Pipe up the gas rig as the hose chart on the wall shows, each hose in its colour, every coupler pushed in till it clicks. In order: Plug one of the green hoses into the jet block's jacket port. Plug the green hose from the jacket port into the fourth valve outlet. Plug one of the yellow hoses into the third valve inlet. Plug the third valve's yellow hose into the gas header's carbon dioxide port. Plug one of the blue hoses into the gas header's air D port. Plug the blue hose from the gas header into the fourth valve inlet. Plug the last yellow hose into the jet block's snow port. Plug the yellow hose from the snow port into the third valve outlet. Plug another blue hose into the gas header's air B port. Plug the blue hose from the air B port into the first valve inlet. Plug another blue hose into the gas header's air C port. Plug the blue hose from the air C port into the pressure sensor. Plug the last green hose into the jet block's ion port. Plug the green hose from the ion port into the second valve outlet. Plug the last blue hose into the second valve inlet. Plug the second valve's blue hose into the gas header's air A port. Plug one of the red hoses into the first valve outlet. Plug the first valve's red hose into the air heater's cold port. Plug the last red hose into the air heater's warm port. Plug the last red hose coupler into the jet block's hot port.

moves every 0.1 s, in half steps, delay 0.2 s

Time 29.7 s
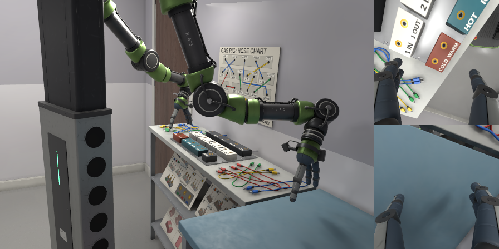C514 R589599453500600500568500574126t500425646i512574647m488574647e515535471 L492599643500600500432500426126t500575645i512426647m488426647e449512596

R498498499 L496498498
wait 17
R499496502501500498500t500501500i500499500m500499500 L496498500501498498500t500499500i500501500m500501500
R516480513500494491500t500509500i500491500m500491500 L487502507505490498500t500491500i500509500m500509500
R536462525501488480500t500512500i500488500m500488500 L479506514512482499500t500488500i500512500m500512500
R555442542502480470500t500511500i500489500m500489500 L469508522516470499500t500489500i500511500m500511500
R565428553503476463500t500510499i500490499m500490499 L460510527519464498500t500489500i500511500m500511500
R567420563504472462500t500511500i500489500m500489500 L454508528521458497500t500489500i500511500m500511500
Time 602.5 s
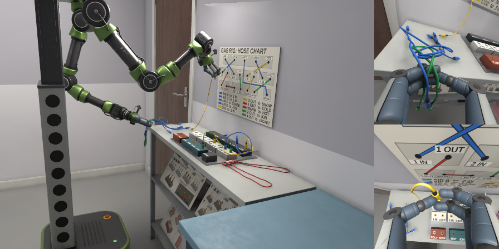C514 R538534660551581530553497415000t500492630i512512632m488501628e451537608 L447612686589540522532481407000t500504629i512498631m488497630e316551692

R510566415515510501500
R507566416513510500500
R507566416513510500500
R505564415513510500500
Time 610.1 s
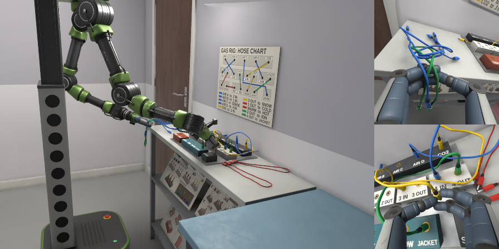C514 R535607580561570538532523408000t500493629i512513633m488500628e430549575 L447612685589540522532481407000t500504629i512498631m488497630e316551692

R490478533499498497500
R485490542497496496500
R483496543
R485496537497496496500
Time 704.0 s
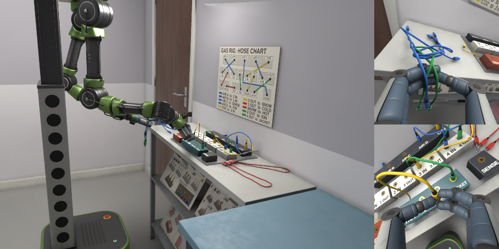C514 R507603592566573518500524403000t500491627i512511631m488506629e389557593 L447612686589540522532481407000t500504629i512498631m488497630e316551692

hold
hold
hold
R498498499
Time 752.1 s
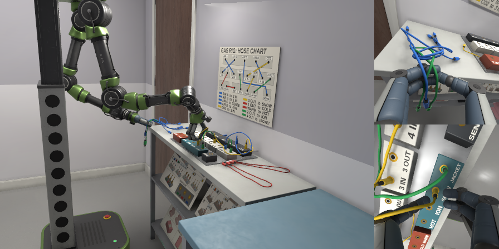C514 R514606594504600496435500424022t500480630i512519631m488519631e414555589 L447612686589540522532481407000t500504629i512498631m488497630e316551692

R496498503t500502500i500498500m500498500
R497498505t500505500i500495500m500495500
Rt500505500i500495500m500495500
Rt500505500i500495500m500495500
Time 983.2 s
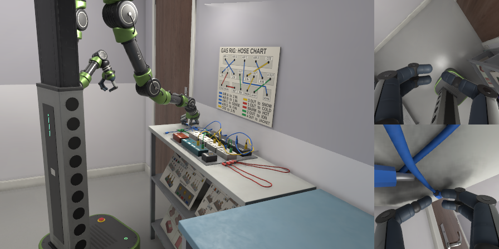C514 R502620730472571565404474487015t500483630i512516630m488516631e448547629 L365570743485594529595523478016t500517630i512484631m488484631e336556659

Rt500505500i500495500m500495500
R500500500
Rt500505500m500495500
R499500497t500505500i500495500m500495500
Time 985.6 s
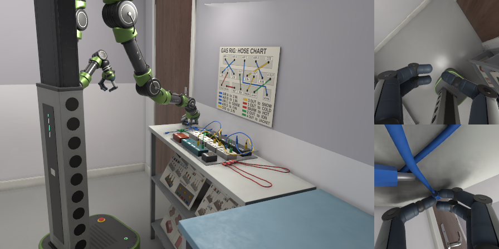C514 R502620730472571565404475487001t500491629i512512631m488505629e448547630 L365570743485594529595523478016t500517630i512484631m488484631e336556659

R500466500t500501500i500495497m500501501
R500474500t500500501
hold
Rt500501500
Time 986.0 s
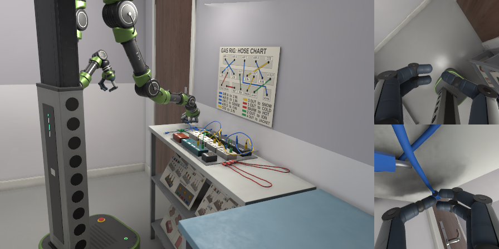C514 R502616730472571565404475487001t500490629i512512631m488506629e447548628 L365570743485594529595523478016t500517630i512484631m488484631e336556659

Rt500502499i500496498
Rt500503498i500498500
Rt500503498m500499500
Rt500503498i500499500
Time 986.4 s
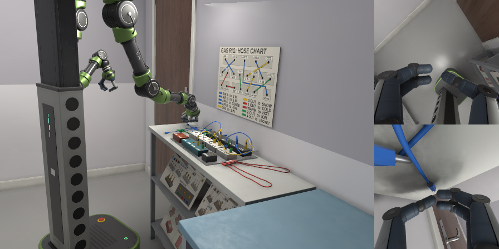C514 R502615730472571565404475487000t500491630i512508629m488506629e447548628 L365570743485594529595523478016t500517630i512484631m488484631e336556659

Ri500498500m500498500
Rt500502499i500498499m500498499
Rt500503499i500498499m500498499
Rm500498499
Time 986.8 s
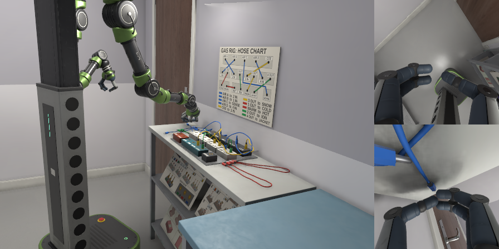C514 R502615730472571565404475487000t500494628i512507629m488505629e447548628 L365570743485594529595523478016t500517630i512484631m488484631e336556659

Ri500498500
Rt500500501i500499500m500499500
Rt500499501i500500501m500500501
hold
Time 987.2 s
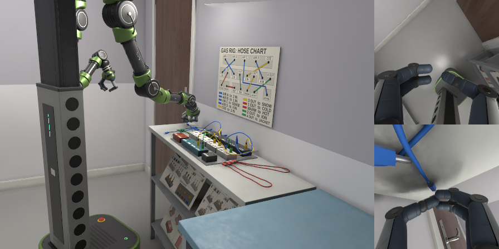C514 R502615730472571565404474487000t500495628i512506629m488505629e447548628 L365570743485594529595523478016t500517630i512484631m488484631e336556659

Rm500499500
Rt500502499i500498500m500497499
Rt500503498i500498499m500497498
Rt500502499i500499499m500499499
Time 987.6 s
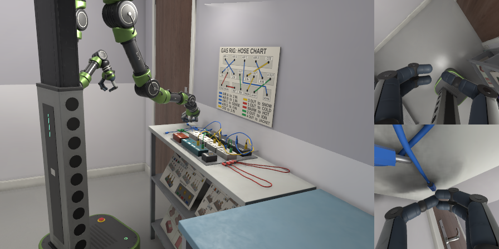C514 R502615730472571565404474487000t500494628i512506630m488505630e447548628 L365570743485594529595523478016t500517630i512484631m488484631e336556659

Rt500496500i500504500m500504500
Rt500490502i500509501m500510501
Rt500488502i500510501m500511501
hold
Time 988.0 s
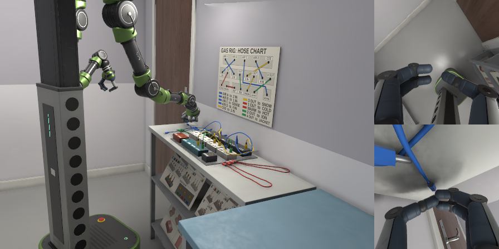C514 R502615730472571565404474487000t500494628i512507629m488506630e447548628 L365570743485594529595523478016t500517630i512484631m488484631e336556659

hold
hold
hold
hold
hold
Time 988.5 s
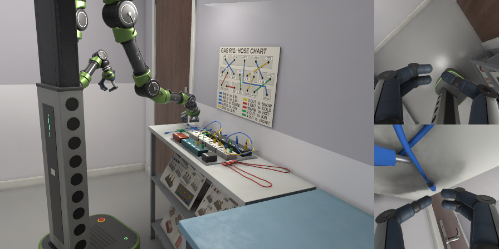C514 R502615730472571565404474487016t500483630i512516630m488516631e447548628 L365570743485594529595523478016t500517630i512484631m488484631e336556659

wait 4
R501506498496508500500
R501512498491516500500
R503518499488522501500
R503520499488524501500
R503518499491518500500
R501516498
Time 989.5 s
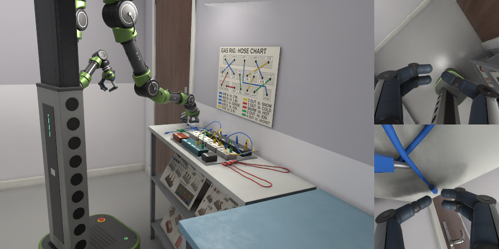C514 R502617730476573564404474494016t500483630i512516630m488516631e447548629 L365570743485594529595523478016t500517630i512484631m488484631e336556659

hold
hold
hold
R498500499t500504500i500496500m500496500
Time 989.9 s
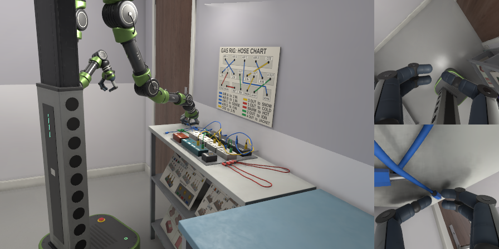C514 R503620730481576563404474503015t500483630i512516630m488516631e446547630 L365570743485594529595523478016t500517630i512484631m488484631e336556659

Rt500505500i500495500m500495500
R498502499t500505500m500495500
Rt500505500i500495500m500495500
R499500497t500503500i500498500m500495500
Rt500500499i500500501m500495500
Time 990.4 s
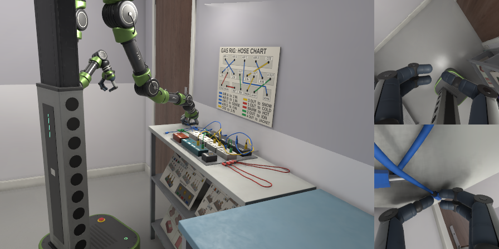C514 R503621730481576563404474503007t500488630i512512630m488511631e446547631 L365570743485594529595523478016t500517630i512484631m488484631e336556659

Rt500501499i500499499m500500499
Rt500503498i500497499m500500499
Rt500506497i500496498m500499498
Ri500495498
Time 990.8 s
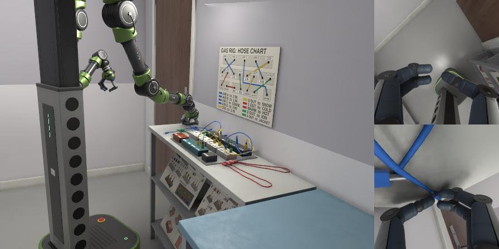C514 R503621730481576563404474503004t500488630i512512631m488507630e446547631 L365570743485594529595522478016t500517630i512484631m488484631e336556659

Rm500498499
hold
R498502499t500503499
hold
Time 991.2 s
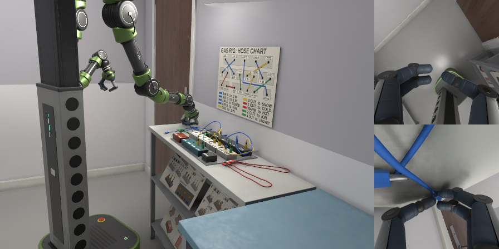C514 R503621730481576563404474503001t500491628i512512631m488506629e447547631 L365570743485594529595522478016t500517630i512484631m488484631e336556659

hold
hold
hold
hold
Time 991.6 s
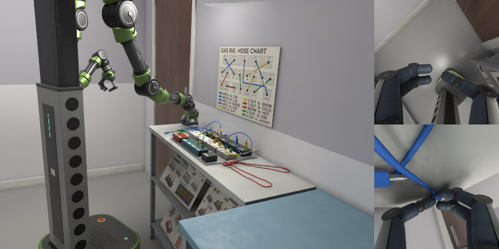C514 R503621730481576563404474503001t500491629i512512631m488506629e447547631 L365570743485594529595522478016t500517630i512484631m488484631e336556659

hold
hold
R499500497
R499494497
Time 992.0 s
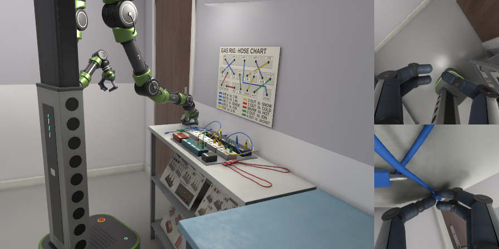C514 R503621730481576563404474503001t500491629i512513631m488506629e447547631 L365570743485594529595522478016t500517630i512484631m488484631e336556659

R499484497
R498474499i500493496
R498466499t500501500i500494497
R498472499t500500501i500495497m500501501
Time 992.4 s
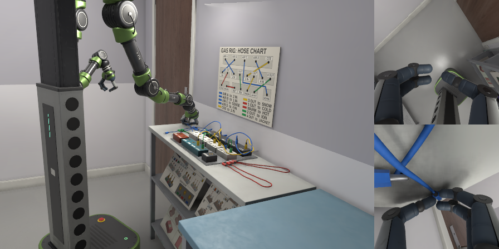C514 R503620730481576562404474503001t500491629i512513631m488506629e446547630 L365570743485594529595523478016t500517630i512484631m488484631e336556659

hold
Rt500501500
hold
hold
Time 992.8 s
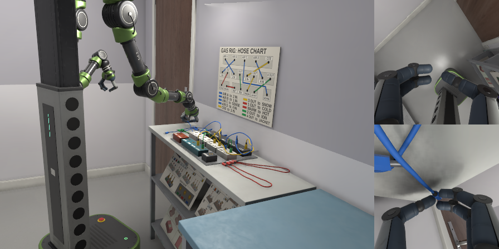C514 R503616730481576563404474503003t500489630i512512631m488506630e445548629 L365570743485594529595522478016t500517630i512484631m488484631e336556659

hold
hold
hold
hold
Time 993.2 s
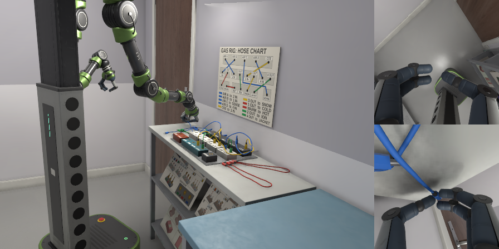C514 R503616730481576563404474503003t500489630i512512631m488506630e445548629 L365570743485594529595523478016t500517630i512484631m488484631e336556659

hold
hold
hold
hold
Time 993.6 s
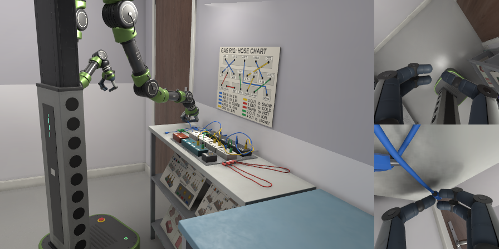C514 R503616730481576563404474503003t500489630i512512631m488506630e445548629 L365570743485594529595523478016t500517630i512484631m488484631e336556659

hold
hold
hold
hold
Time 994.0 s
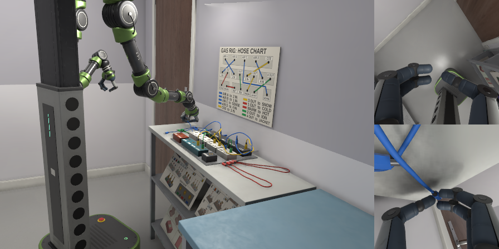C514 R503616730481576563404474503003t500489630i512512631m488506630e445548629 L365570743485594529595523478016t500517630i512484631m488484631e336556659

hold
hold
hold
hold
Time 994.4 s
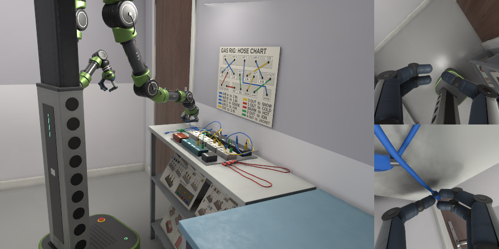C514 R503616730481576563404474503003t500489630i512512631m488506630e445548629 L365570743485594529595523478016t500517630i512484631m488484631e336556659

hold
hold
hold
hold
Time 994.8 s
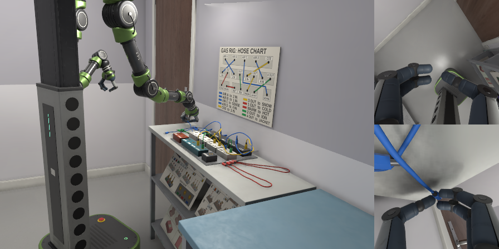C514 R503616730481576563404474503003t500489630i512512631m488506630e445548629 L365570743485594529595523478016t500517630i512484631m488484631e336556659

hold
hold
hold
hold
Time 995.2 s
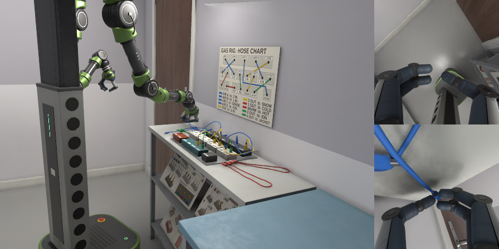C514 R503616730481576563404474503003t500489630i512512631m488506630e445548629 L365570743485594529595523478016t500517630i512484631m488484631e336556659

hold
hold
hold
hold
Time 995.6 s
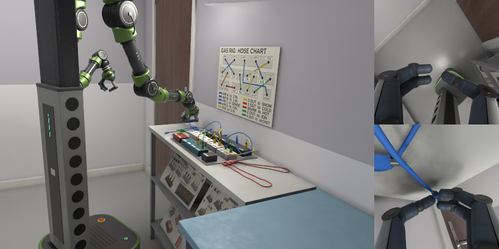C514 R503616730481576563404474503003t500489630i512512631m488506630e445548629 L365570743485594529595523478016t500517630i512484631m488484631e336556659

hold
hold
hold
hold
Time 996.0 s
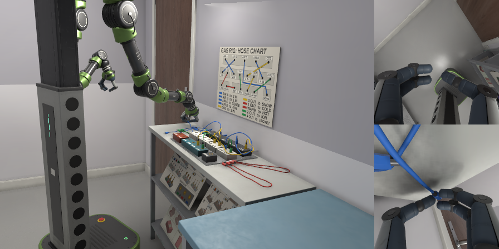C514 R503616730481576563404474503003t500489630i512512631m488506630e445548629 L365570743485594529595523478016t500517630i512484631m488484631e336556659

hold
hold
hold
R499476493503504504500t500502498
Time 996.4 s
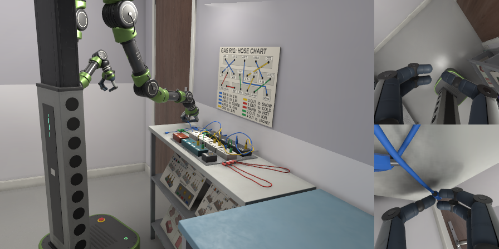C514 R503616730481576563404474503003t500489630i512512631m488506630e445548629 L365570743485594529595523478016t500517630i512484631m488484631e336556659

R502450487504510509500t500504497i500494496m500498499
R506422476509520518500t500506497i500493496
R509406464513530527500
R511402452518540536500i500492496m500498499
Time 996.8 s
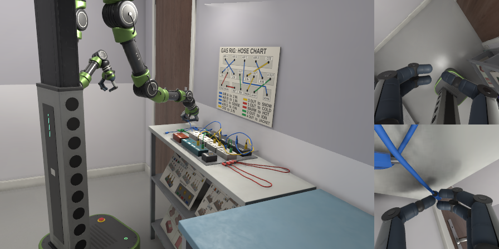C514 R503613730481575564404472504002t500490629i512512631m488506630e445549628 L365570743485594529595523478016t500517630i512484631m488484631e336556659

R513408444519546541500t500506497i500490495m500498499
R512418441520548544500t500506496i500489493m500497498
R515430440519550546500t500507495i500488492m500497497
R515442440519550546500t500508495i500487492m500496498
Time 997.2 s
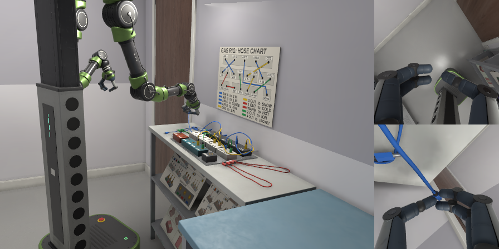C514 R505598723483566573413455520000t500492629i512513631m488504629e442551621 L365570743485594529595522478016t500517630i512484631m488484631e336556659

R513452439519550546500t500509495i500486491m500496498
R512460437518550543500
R510468436518550543500i500485490m500496498
R511474434518550543500t500505498i500487492m500499500
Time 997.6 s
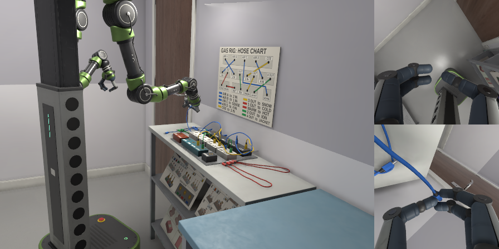C514 R508587714491553584436432536000t500493628i512513631m488502627e439554614 L365570743485594529595523478016t500517630i512484631m488484631e336556659

R511480434520550544500t500501501i500490494m500502502
R512486432519550546500
R510488431519550546500m500501501
R510492431518548545500t500503499
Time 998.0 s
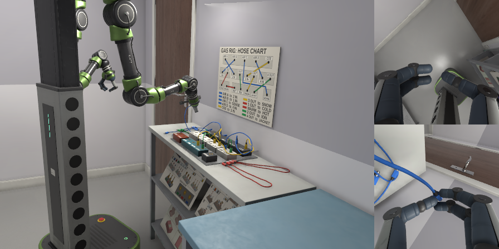C514 R510582702506542590470414542000t500492629i512513631m488502628e433556606 L365570743485594529595523478016t500517630i512484631m488484631e336556659

R510494431518548545500
R510496431518548545500
R511498429518548548500
R510500429518548548500
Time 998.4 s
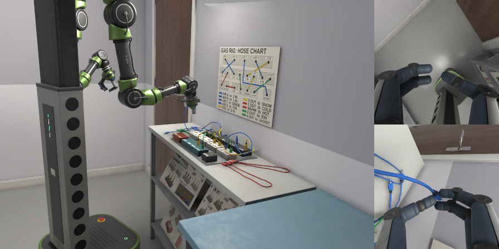C514 R512581693520537591501407537000t500491630i512512631m488503629e430557602 L365570743485594529595523478016t500517630i512484631m488484631e336556659

R509500430518548548500
R506502431517548549500
R507502434517546549500
R504502435517546549500
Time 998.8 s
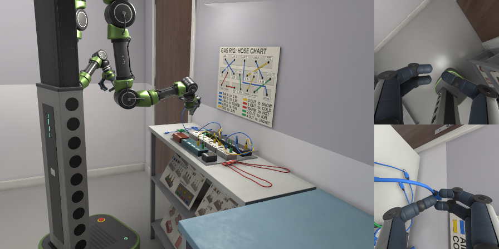C514 R515581680537535586538410521000t500491630i512512631m488503629e424557598 L365570743485594529595523478016t500517630i512484631m488484631e336556659

R503502437517544549500
R500504437517544551500
R498506438516542553500
R495506439517542554500
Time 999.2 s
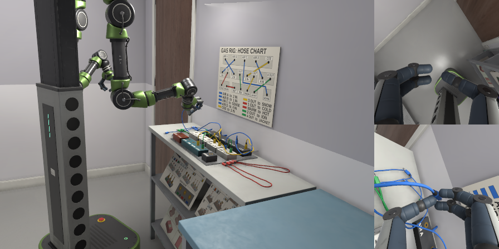C514 R516581670547538580562422502000t500491630i512512631m488503629e421557597 L365570743485594529595523478016t500517630i512484631m488484631e336556659

R494506441517540554500
R489508443519538555500
R484508447518536556500
R481510450518536556500
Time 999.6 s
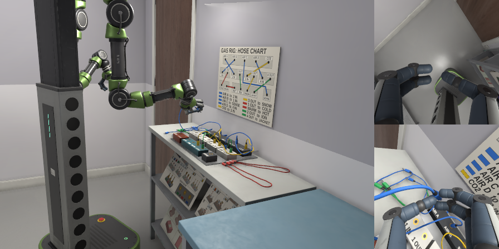C514 R516582660552546572580445478000t500491630i512512631m488503629e418557596 L365570743485594529595523478016t500517630i512484631m488484631e336556659

R477514452518534556500
R476522454517532558500
R476532459519530559500
R480552465519528559500
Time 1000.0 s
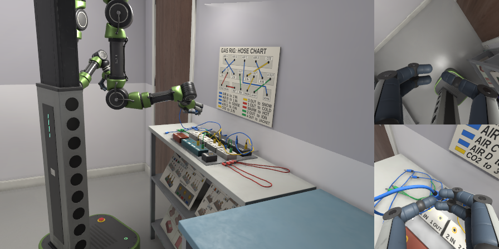C514 R513584652550556566586475456000t500491630i512512631m488503629e416557596 L365570743485594529595523478016t500517630i512484631m488484631e336556659

R483570471518524556500
R491574482515518546500
R496566491511512531500
R499542497505508516500
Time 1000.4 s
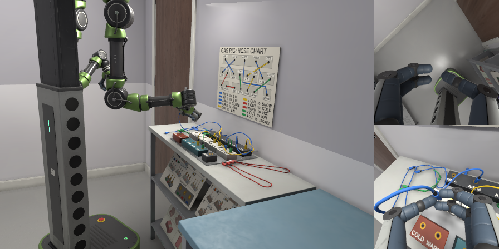C514 R510592646540564565580509441000t500491630i512512631m488503629e415557596 L365570743485594529595522478016t500517630i512484631m488484631e336556659

R498522499
hold
hold
hold
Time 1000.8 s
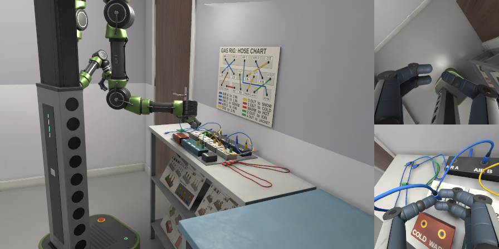C514 R509601645535567566575523438000t500491630i512512631m488503629e418557597 L365570743485594529595523478016t500517630i512484631m488484631e336556659

hold
hold
hold
hold
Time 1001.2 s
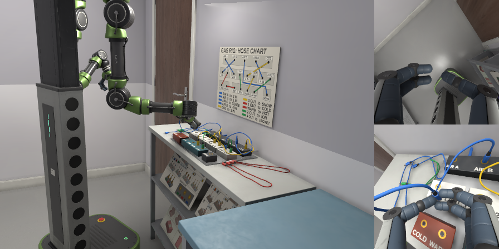C514 R509601645535567566575523437000t500491630i512512631m488503629e417557597 L365570743485594529595523478016t500517630i512484631m488484631e336556659

hold
hold
hold
hold
